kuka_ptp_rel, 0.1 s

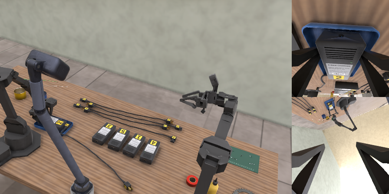R joints 5 5 79 81 100 -67, 392 -243 419, -24 96 -17, -93 -18 31, 66. L joints -21 -13 149 22 51 -116, 252 481 25, 3 -30 -95, 99 16 -2, 66. Camera -580 -531 1072, 75 36 -56, 50 -86 10

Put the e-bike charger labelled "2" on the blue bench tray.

L: PTP_REL {A1 0.14, A2 -0.20, A3 0.00, A4 -0.05, A5 0.18, A6 0.23}
